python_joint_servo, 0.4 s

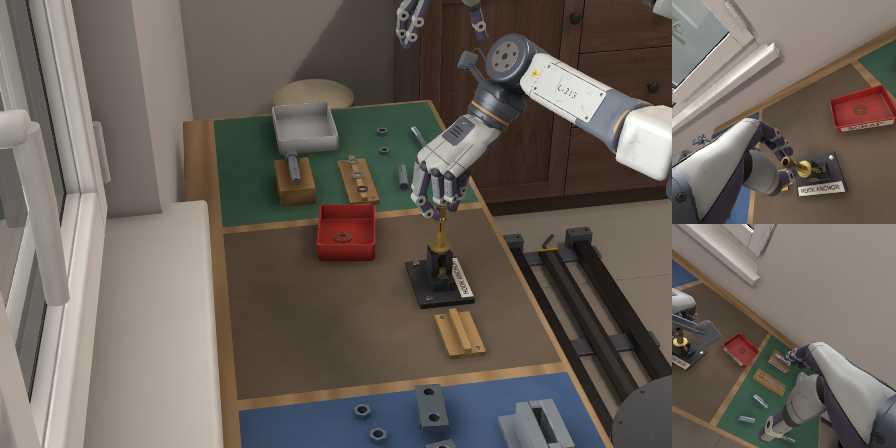R joints 106 37 -73 102 74 -97 61, 559 -132 292, 0 0 -100, 100 0 0, 96, tips 15 -12 123, 21 106 124, 4 106 125, -13 107 122, -28 104 102. L joints 99 30 -92 98 61 -88 85, 614 103 137, 0 -1 -100, -96 -29 0, 16, tips 15 -31 124, 24 -63 125, 7 -62 125, -10 -40 63, -21 -40 57. Torso joints 576. Camera 910 1275 867, -10 -84 -53, -99 14 -3
right.servo_j([1.846, 0.653, -1.274, 1.783, 1.297, -1.693, 1.070])
right.gripper.move(0.096)
right.move_thumb(0.015, -0.012, 0.123)
right.move_index(0.021, 0.106, 0.124)
right.move_middle(0.004, 0.106, 0.125)
right.move_ring(-0.013, 0.107, 0.122)
right.move_little(-0.028, 0.104, 0.102)
left.servo_j([1.722, 0.522, -1.602, 1.708, 1.064, -1.535, 1.489])
left.gripper.move(0.016)
left.move_thumb(0.015, -0.031, 0.124)
left.move_index(0.024, -0.063, 0.125)
left.move_middle(0.007, -0.062, 0.125)
left.move_ring(-0.010, -0.040, 0.063)
left.move_little(-0.021, -0.040, 0.057)
torso.move(0.576)

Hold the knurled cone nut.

right.servo_j([1.848, 0.652, -1.272, 1.781, 1.299, -1.695, 1.069])
left.servo_j([1.831, 0.223, -1.790, 1.341, 1.361, -1.899, 2.229])
left.gripper.move(0.011)
left.move_thumb(0.015, -0.035, 0.124)
left.move_index(0.024, -0.058, 0.125)
left.move_middle(0.007, -0.057, 0.125)
left.move_ring(-0.010, -0.041, 0.065)
left.move_little(-0.021, -0.040, 0.059)
torso.move(0.575)
